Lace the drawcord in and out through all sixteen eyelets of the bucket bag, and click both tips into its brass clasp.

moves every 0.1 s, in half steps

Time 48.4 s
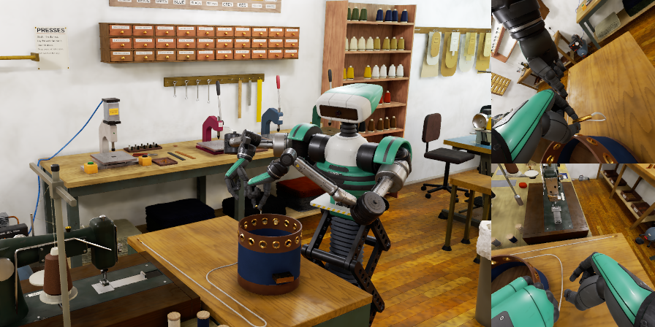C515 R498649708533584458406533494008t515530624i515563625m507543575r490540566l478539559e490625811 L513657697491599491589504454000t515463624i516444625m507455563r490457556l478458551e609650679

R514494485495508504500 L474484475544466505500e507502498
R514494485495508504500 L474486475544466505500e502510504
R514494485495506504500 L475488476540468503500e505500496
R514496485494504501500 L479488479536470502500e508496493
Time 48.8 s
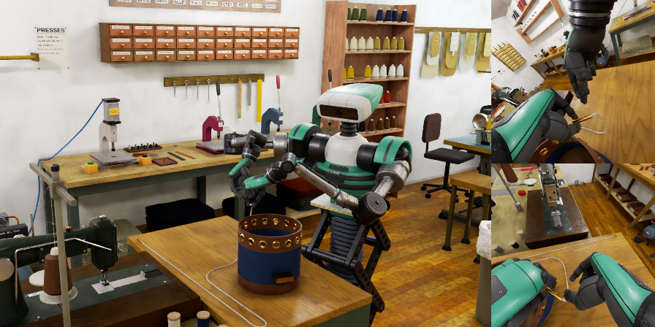C515 R501648705528584453405531498008t515530624i515563625m507543575r490540566l478539559e490625807 L507654692487597519597517481000t515463624i516444625m507455563r490457556l478458551e610650678

R512504484496504502500 L485492484526478502500
R511512486 L492496491515488504500
R511520486 L497498498506496502500
R508522486
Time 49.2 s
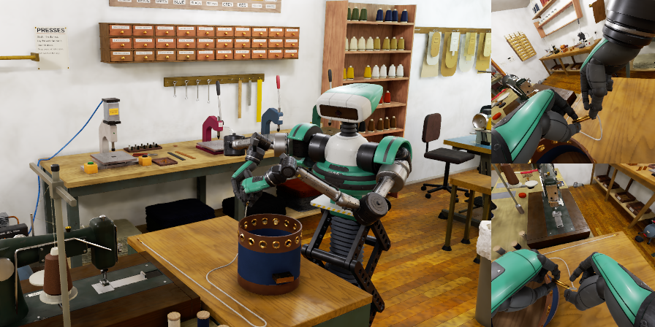C515 R503650701526583451404530499008t515530624i515563625m507543575r490540566l478539559e490626804 L505653690483594531598520494000t515463624i516444625m507455563r490457556l478458551e611651678

R504514491
hold
R502500501
hold
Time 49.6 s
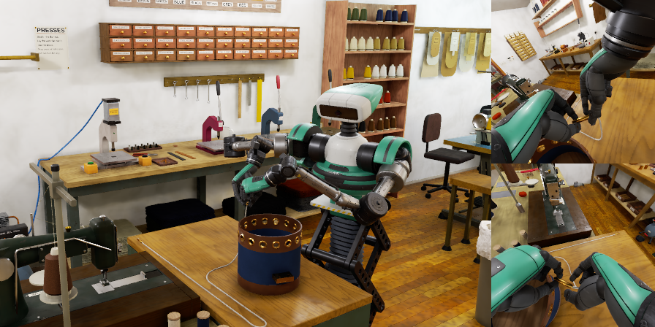C515 R504652700526583451405530499008t515530624i515563625m507543575r490540566l478539559e490627803 L505653691483594531598520494000t515463624i516444625m507455563r490457556l478458551e610651678

hold
Lt503491497
Rt500505500i501495500
hold
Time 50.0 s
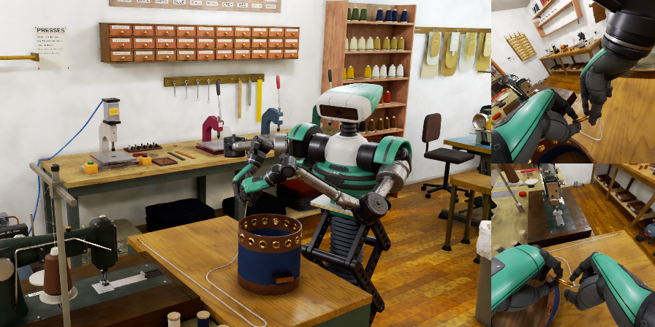C515 R504652700526583451405530499007t515531624i515563625m507543575r490540566l478539559e490627803 L505653691483594530598520494000t516463624i516444625m507455563r490457556l478458551e610651678

R503500500
Rt500504500i500495500
Rt500503500i500495500
Rt500504500i500497500
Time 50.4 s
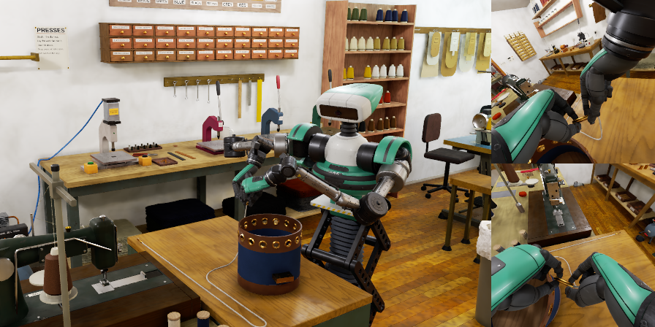C515 R504652700526583451404530499000t515536624i516557626m507543575r490540566l478539559e490627803 L505653691483594530598520494000t516463624i516444625m507455563r490457556l478458551e610651678

Rt500502499i500497499
Rt500506498i501493497m500500498r500500498l501500499
Rt501509497i502489496m500500497r500500497l501500497
hold
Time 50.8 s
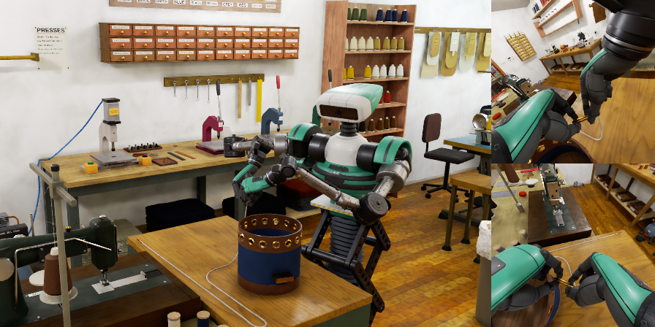C515 R504652700526583451404530499000t515536624i516556625m507544574r490540565l479539559e490627803 L505653691483594530598520494000t516463624i516444625m507455563r490457556l478458551e610651678

Rt501510497m500500497r500500497
Rm500500497r500500497l501500498
Rm500500497l501501498
Rm500500497r500500497l501501498 Lt501495499i501504499
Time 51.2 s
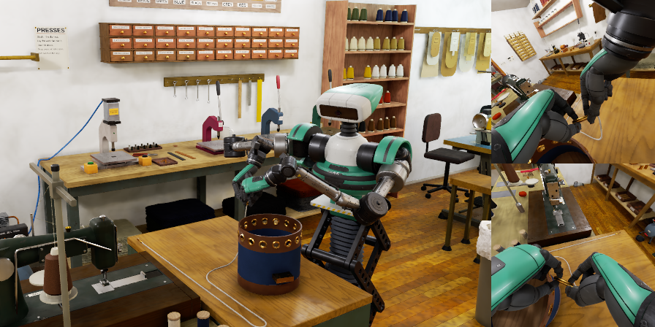C515 R504652700526583451405530499000t515537624i516556625m507544569r490540561l479540555e490627803 L505653691483594530598520494000t516463624i516444625m507455563r490457556l478458551e610651678

Rm500500497r500500497l500500498 Lt499500500i500501500
Lt500501500i500499500
Rm500500497r500501497l500500498 Lt500502500i499498500
Lt501502500i500498500
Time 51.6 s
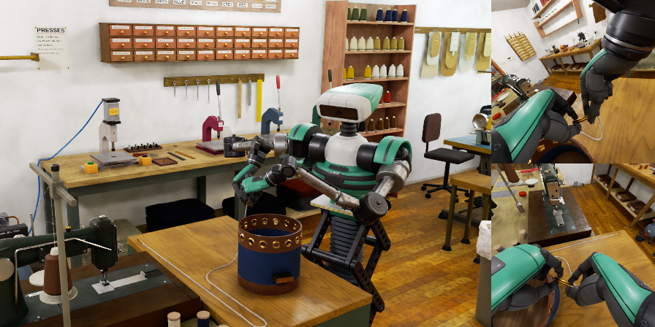C515 R504652700526583451405530499000t515537624i516556625m507544566r490540558l479540553e490627803 L505653691483594530598520494002t515465625i516442626m507455563r490457556l478458551e610651678

Lt501502500i500497500
Rm500501498r499501499l500501499 Lt500504500i499495500m500501504r500501504l500501503
hold
Lm500501508r500502507l501502506
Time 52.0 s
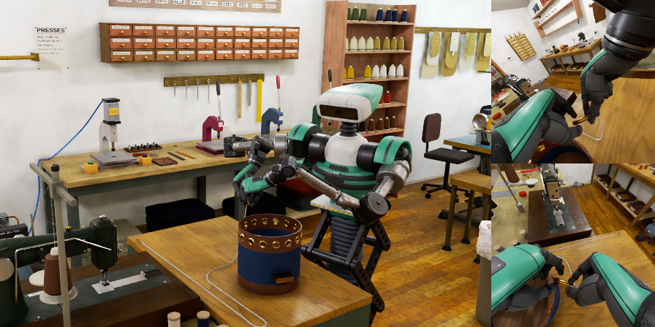C515 R504652700526583451405530499000t515537624i516556625m507545564r490541557l478541552e490627803 L505653691483594530598520494008t515469625i515437626m507456566r490458559l478459553e610651678

Rm500500499r500502499l500501499 Lm500500505l500501503
Lm500500504r500500503l500500503
Lm500500502r500500502l500500502
Lm500500502r500500502
Lm500500502
L501492498m499500502r500500502l501500501
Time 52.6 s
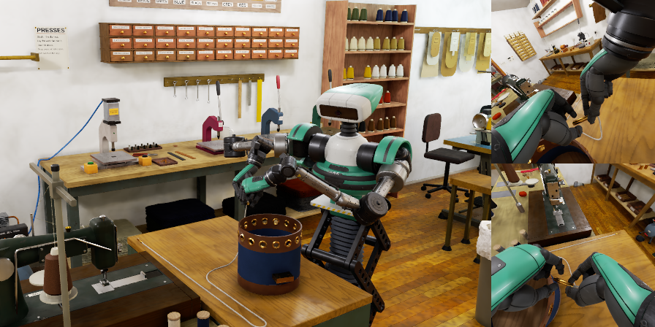C515 R504652700526583451405530499000t515537624i516556625m507545563r490543556l478542551e490627803 L505653691483594530598520494008t515470625i515437626m507456572r490459565l478460558e610651678

L505480494r500501501
L507472490501498498500m500500502
R502500501 L507474490504498495500m500500501l500501501
R508504503501496498500 L510490487508496489500
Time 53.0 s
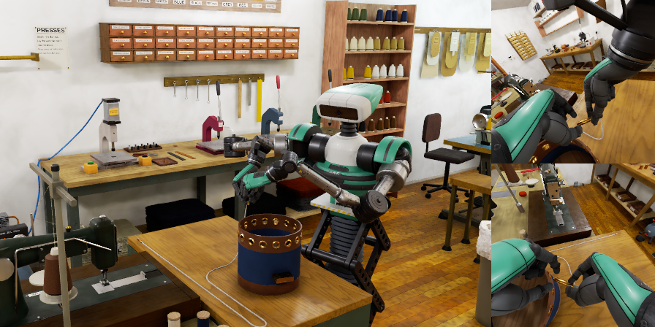C515 R504652700526583451404530499000t515537624i516556625m507545563r490543556l478542551e490627803 L506648689484594531598519495008t515470625i515437626m506456574r490460566l479460559e610648677

R512510507505492496500e499496504 L514510485515490476500
R517516508508490496500e499496504 L517524480524484465500
R518520509508488496500 L520532480530482460500
R520524507508486496500 L523534480530482460500
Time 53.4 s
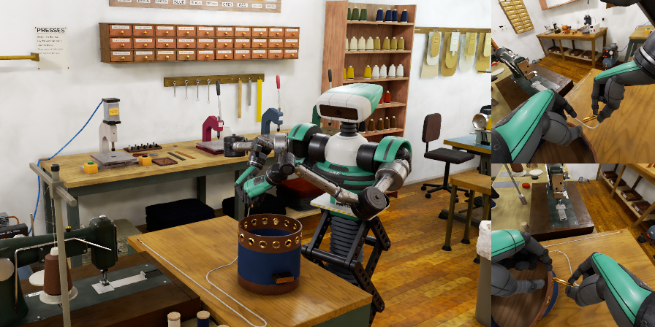C515 R507655702531584456405532494000t515537624i516556625m507545563r490543556l478542551e490626804 L509651686498590543600500504008t515470625i515437626m506456574r490460566l478461559e608645677

R520526507507484498500 L525538481530482457500
R521526506507484498500 L525540481530480457500
R521526506507484498500 L525542484529480459500
R520526503507484498500 L524542488529480459500
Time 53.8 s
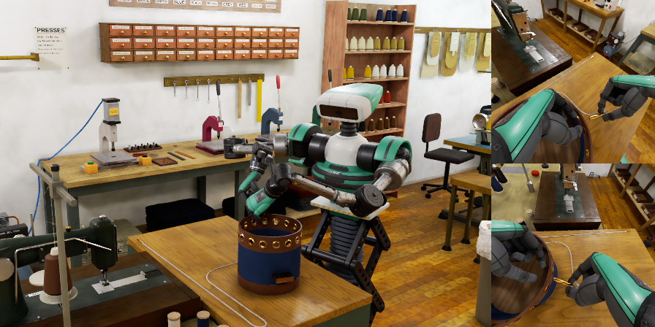C515 R512662703538586465408535484000t515537624i516556625m507545563r490543556l478542551e490628804 L516660683518573566592464515008t515470625i515437626m506456574r490460566l478461559e606644678

R522526501505486496500 L523542490529480459500
R519524502505488496500 L520538493525484467500
R513516500502490497500 L515528496518488476500e497492498
R508508499501494498500 L508518499509492484500e502488494
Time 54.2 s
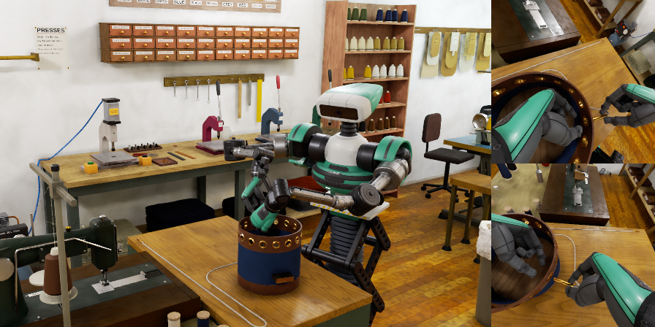C515 R516666704542586472410537478000t515537624i516556625m507545563r490543556l478542551e490630803 L520667682524555580579441516008t515470625i515437626m506456574r490460566l478461559e604643680

L504506498
R503500500
hold
R500500500
